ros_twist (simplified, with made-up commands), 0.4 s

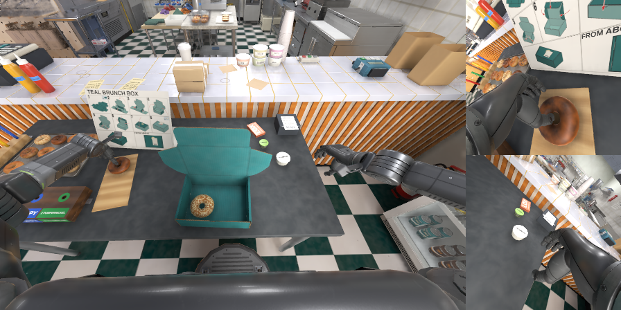R 412 -360 156, 17 3 -99, 97 16 17, 60, tips 15 10 124, 21 84 126, 4 84 125, -12 85 122, -27 87 109. L 546 578 44, 1 1 -100, -74 -67 -1, 54, tips 15 -12 124, 21 -81 125, 4 -81 125, -13 -82 121, -27 -84 109. Base. Head -1 51. Camera 69 -1 655, 62 -1 -78, -2 -100 0

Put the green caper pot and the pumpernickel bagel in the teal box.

right_twist: {linear: {x: 0.000, y: 0.000, z: 0.000}, angular: {x: 0.00, y: 0.00, z: 0.00}}
right_gripper: {position: 0.060}
right_thumb: {thumb_x: 0.000, thumb_y: 0.000, thumb_z: 0.000}
right_index: {index_x: 0.000, index_y: 0.000, index_z: 0.000}
right_middle: {middle_x: 0.000, middle_y: 0.000, middle_z: 0.000}
right_ring: {ring_x: 0.000, ring_y: 0.000, ring_z: 0.000}
right_little: {little_x: 0.000, little_y: 0.000, little_z: 0.000}
left_twist: {linear: {x: -0.002, y: 0.000, z: -0.039}, angular: {x: 0.00, y: 0.00, z: 0.00}}
left_gripper: {position: 0.054}
left_thumb: {thumb_x: 0.000, thumb_y: 0.000, thumb_z: 0.000}
left_index: {index_x: 0.000, index_y: 0.000, index_z: 0.000}
left_middle: {middle_x: 0.000, middle_y: 0.000, middle_z: 0.000}
left_ring: {ring_x: 0.000, ring_y: 0.000, ring_z: 0.000}
left_little: {little_x: 0.000, little_y: 0.000, little_z: 0.000}
cmd_vel: {linear: {x: 0.000, y: 0.000}, angular: {z: 0.000}}
head: {pan: 0.00, tilt: 0.00}
